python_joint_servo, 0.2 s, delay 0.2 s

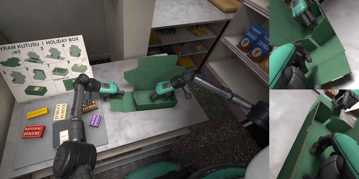R joints 46 37 -54 87 78 -61 -45, 497 -93 16, 1 0 -100, 25 97 1, 47, tips 15 15 124, 24 76 125, 6 78 125, -10 40 66, -21 39 60. L joints 54 25 -38 49 92 -83 -89, 560 157 31, 0 -20 -98, 4 98 -20, 33, tips 15 -13 108, 16 -78 108, 6 -44 74, -10 -40 66, -21 -39 60. Torso joints 284. Base. Camera 148 205 696, 54 -21 -81, -29 -95 5
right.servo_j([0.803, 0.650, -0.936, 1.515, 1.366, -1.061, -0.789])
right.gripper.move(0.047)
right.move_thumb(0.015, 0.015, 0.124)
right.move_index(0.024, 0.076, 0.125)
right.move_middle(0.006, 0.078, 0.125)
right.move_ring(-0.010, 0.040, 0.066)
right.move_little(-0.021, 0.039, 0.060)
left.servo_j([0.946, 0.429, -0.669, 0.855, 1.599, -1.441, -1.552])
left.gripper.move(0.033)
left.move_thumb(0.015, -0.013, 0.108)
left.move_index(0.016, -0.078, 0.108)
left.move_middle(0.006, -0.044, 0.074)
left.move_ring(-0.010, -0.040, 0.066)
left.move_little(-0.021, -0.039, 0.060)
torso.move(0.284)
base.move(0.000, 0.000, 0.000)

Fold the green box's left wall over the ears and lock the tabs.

right.servo_j([0.790, 0.637, -0.943, 1.478, 1.368, -1.044, -0.817])
right.gripper.move(0.032)
right.move_thumb(0.015, 0.023, 0.124)
right.move_index(0.024, 0.082, 0.126)
right.move_middle(0.006, 0.077, 0.126)
right.move_ring(-0.010, 0.041, 0.065)
left.servo_j([0.938, 0.367, -0.528, 0.720, 1.790, -1.536, -1.672])
left.gripper.move(0.028)
left.move_thumb(0.017, -0.018, 0.106)
left.move_index(0.016, -0.079, 0.108)
left.move_little(-0.021, -0.039, 0.059)
torso.move(0.283)
